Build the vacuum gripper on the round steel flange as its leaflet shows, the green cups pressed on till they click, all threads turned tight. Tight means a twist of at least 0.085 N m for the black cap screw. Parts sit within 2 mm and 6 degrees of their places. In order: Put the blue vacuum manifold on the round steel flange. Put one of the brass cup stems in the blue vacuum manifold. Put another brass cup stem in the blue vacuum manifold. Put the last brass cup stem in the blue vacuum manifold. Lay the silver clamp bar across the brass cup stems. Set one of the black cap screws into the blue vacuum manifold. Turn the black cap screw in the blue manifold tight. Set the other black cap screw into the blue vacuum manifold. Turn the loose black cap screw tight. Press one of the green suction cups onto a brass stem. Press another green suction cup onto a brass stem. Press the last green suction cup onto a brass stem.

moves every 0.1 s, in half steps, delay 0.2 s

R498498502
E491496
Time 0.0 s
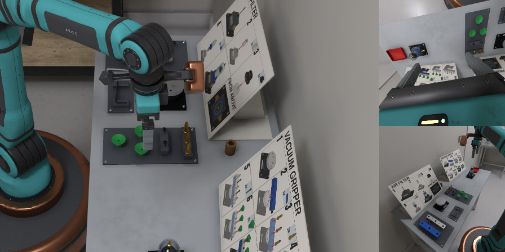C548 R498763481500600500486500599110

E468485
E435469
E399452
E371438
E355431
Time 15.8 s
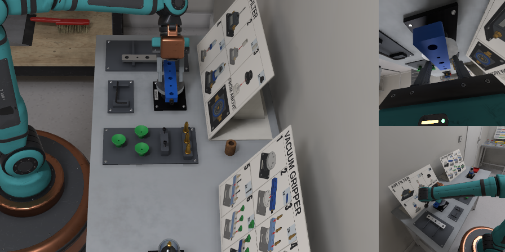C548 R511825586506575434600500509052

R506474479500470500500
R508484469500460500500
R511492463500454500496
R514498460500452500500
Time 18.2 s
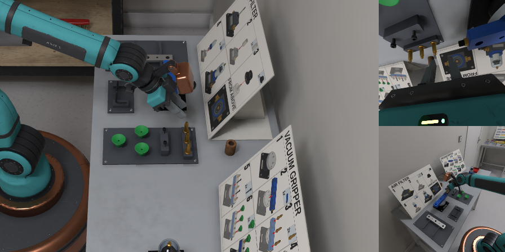C548 R522825551567574502497500600030

hold
hold
hold
hold
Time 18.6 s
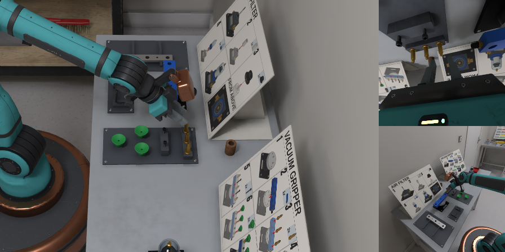C548 R522826549567574506492500600030

R500502500
R502510500
R508522501
R512532503
R514540503
R514542503
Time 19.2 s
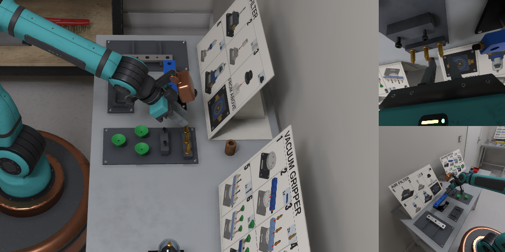C548 R523828549568574506492500600030

R510536503
R508524501498498500500
R504512500
hold
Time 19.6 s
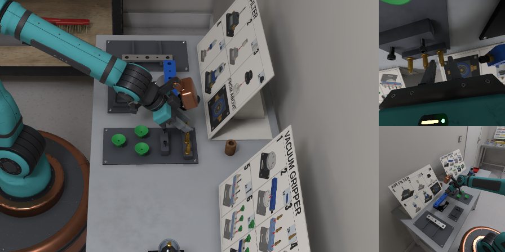C548 R526835549567574506492500600030

R500500502500500500500
R498498502500500500470
hold
hold
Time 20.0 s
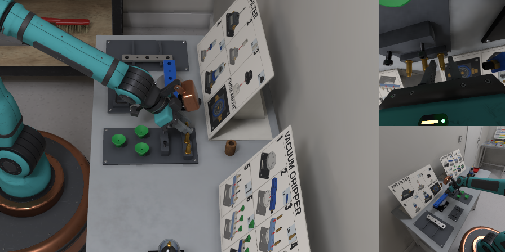C548 R526836549567574506491500600030

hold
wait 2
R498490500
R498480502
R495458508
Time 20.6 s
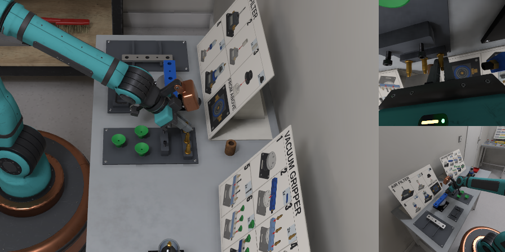C548 R526836549567574506491500600010

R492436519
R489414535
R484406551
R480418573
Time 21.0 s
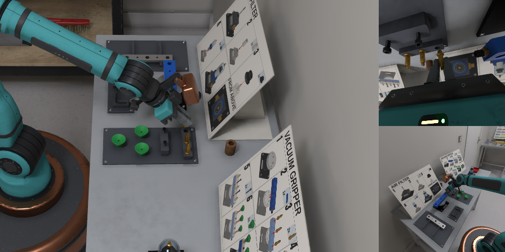C548 R526830551567574506491501600012

R474438594
R468464614
R465480626
R463490631
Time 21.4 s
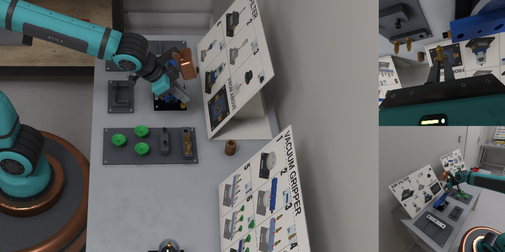C548 R522817565567574505492501600010

R463494633
R461496631
R464498625
R469502608
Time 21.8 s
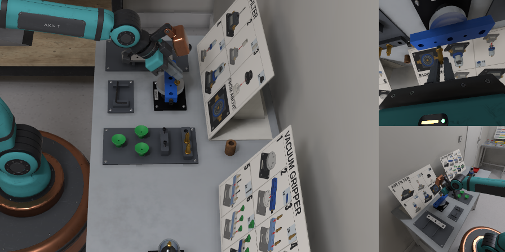C548 R517815584567574505492501600010

R477508586
R483510559
R489510535
R495510518
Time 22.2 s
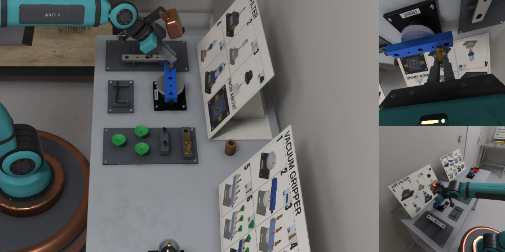C548 R512816602568573505492501600010

R498508506
hold
hold
hold
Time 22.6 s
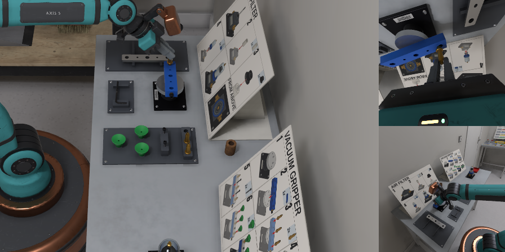C548 R511816605568573505491501600010

R500500500
R500496500
R500490500502500504500
R500488500501500506500
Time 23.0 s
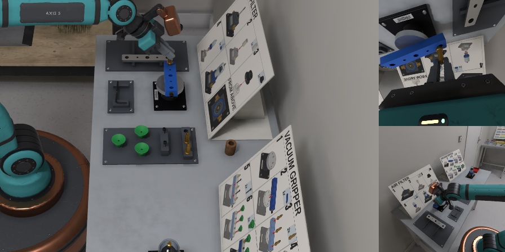C548 R511816605568573505491501600010

R502488498501500510500
R500490498499500510500
R500494498499500510500
R500498498
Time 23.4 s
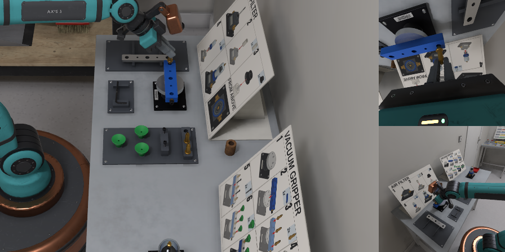C548 R512815605564576506491500600010

hold
R498500500
hold
hold
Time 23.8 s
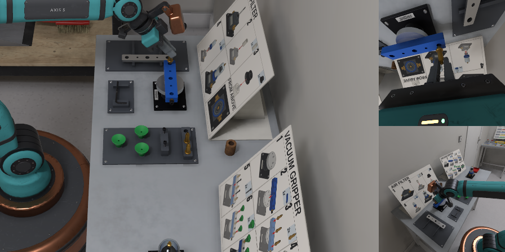C548 R512815604562578506491500600010

R498500500
R496502500
R496506500
R496510500
R496512500
R498512500
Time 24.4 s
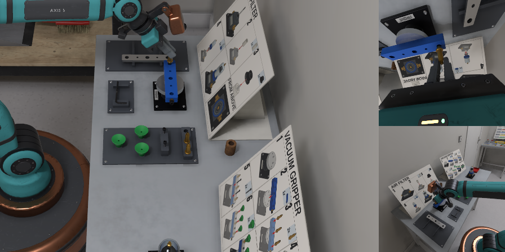C548 R512815604562578506491500600010

R498512500
R498510500
R498508500
hold
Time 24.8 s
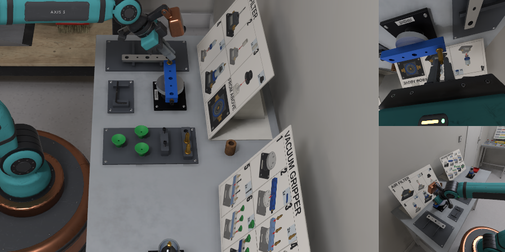C548 R512818605562578506491500600010

hold
R498498500
hold
hold
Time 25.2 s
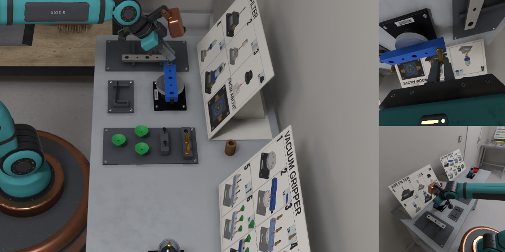C548 R512818605563578506491500600010

hold
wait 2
R498498500500500500518
hold
hold
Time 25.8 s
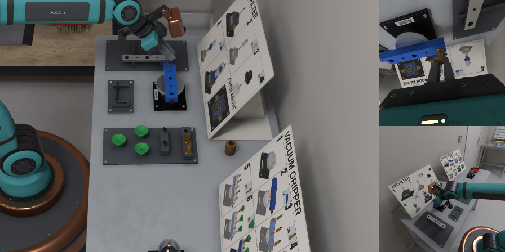C548 R512818605562578506491500600010

hold
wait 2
R492492497
R482486496
R471474491
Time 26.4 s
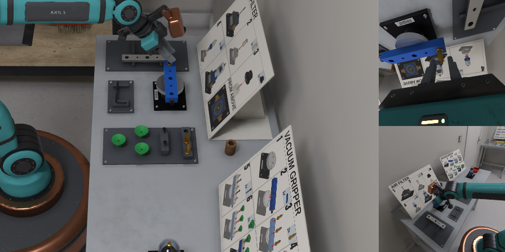C548 R512818605562578506491500600028

R461466485
R469466461500500498500
R486472435
R508484404500500496500
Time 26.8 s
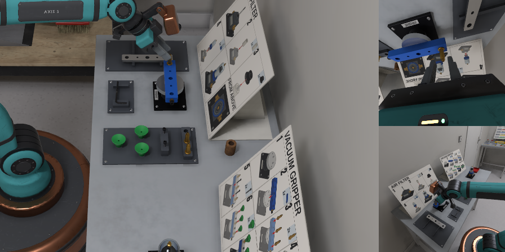C548 R507814602562578506491500600028

R524494384500500496500
R536498371499500494500
R538500363
R541500359499500494500
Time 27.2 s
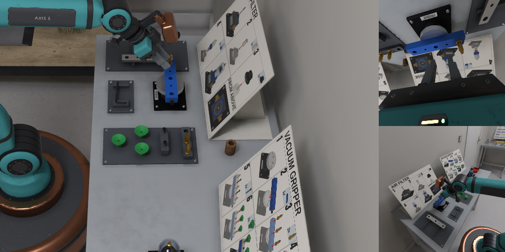C548 R509812588564577507491499600028

R541502357
R541504359499502494500
R539508365
R535522383498502496500
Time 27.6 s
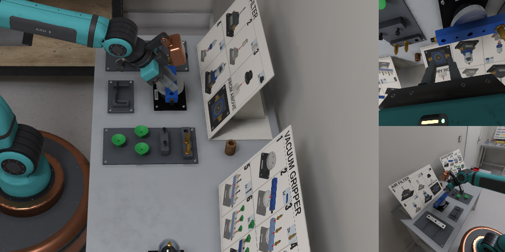C548 R516812562566575507490499600028

R529538400
R523554422
R516562439498502498500
R510554457
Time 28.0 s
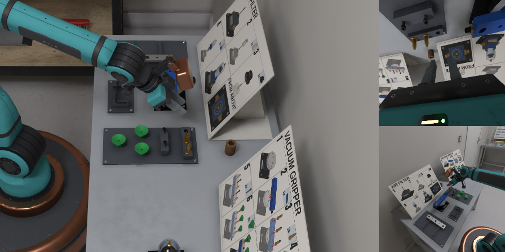C548 R521816546567574507491500600028

R507542472
R503522486
R501510494
hold
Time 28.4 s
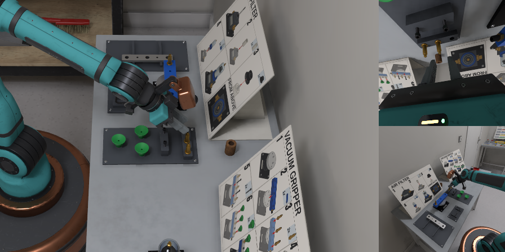C548 R523825539568573506491500600028

hold
hold
R500504500
R504510500
R508524501
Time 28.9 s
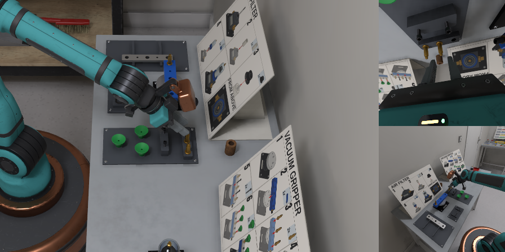C548 R524826539568573505492500600028

R512534501
R512540501502498500500
R514540501
R510534501
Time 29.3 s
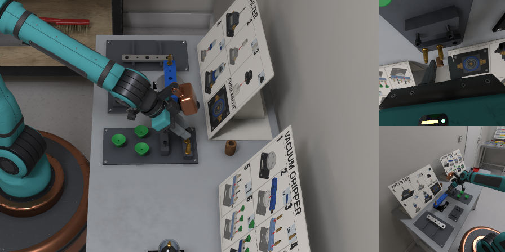C548 R525831539568573506491500600028

R508526501
hold
R500504502
hold
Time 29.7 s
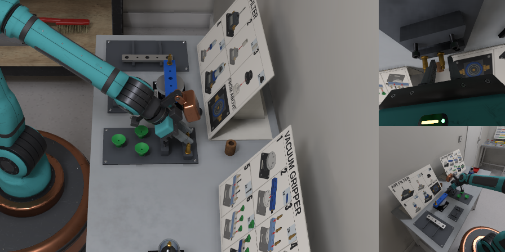C548 R527836539567573507491500600028

R498498502500500500472
hold
hold
hold
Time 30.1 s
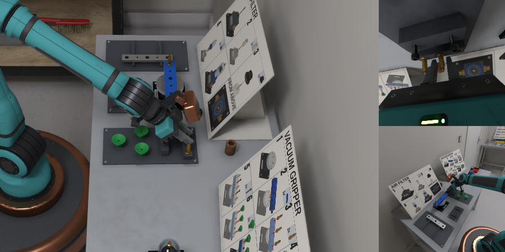C548 R527837539567573507491500600012

R498498500
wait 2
R498490502
R498478504
R495452512
R492430521
R486410541
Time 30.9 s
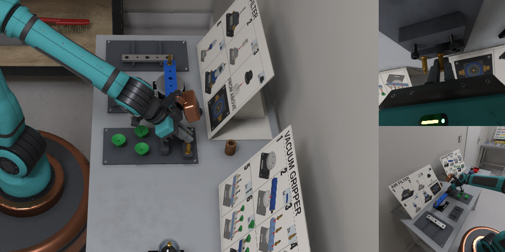C548 R527836539567574507491499600010

R481406558
R474422584
R466444605
R463468625
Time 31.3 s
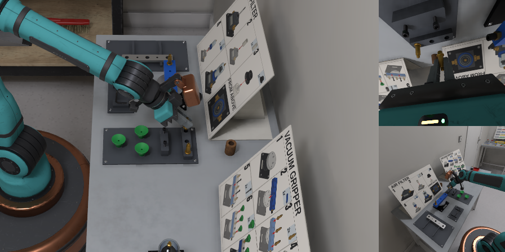C548 R526823545567574506491500600010

R458482635
R458490637
R458496633
R464500615
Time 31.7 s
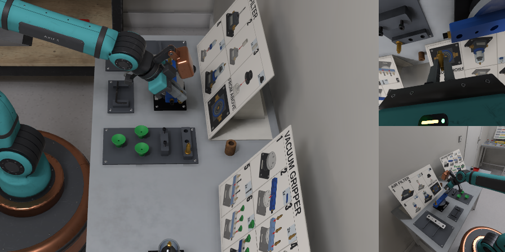C548 R519816566567574506491500600010

R472506594
R480510565
R489510539
R492506517
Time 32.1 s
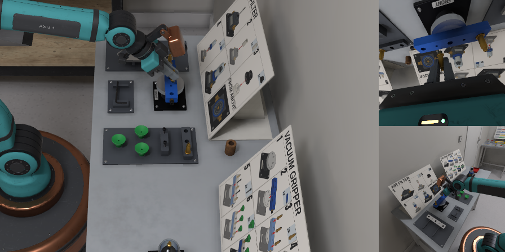C548 R514816584568573506491500600010

R495502508
hold
hold
hold
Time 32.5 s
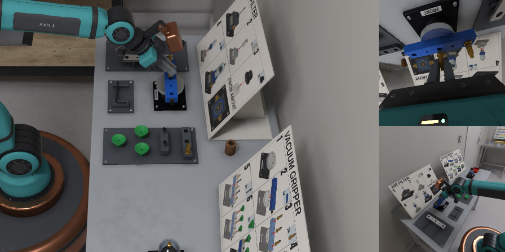C548 R513818588568573507491500600010

hold
R500500500
R500504500500500498500
R502508500
R500512498
R500512498
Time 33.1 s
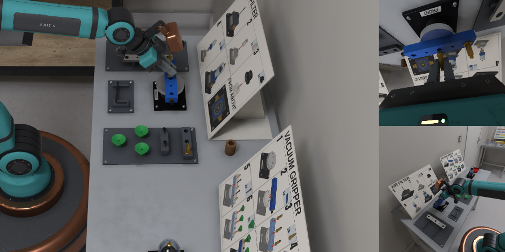C548 R513818588568573507491500600010

R498514500
R498512500
R498512500
hold
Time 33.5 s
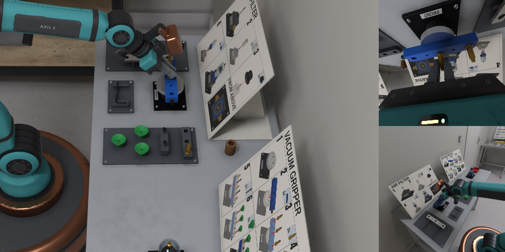C548 R513821588568573507491500600010

R498502500
hold
hold
R498500500498500500517
R498498500
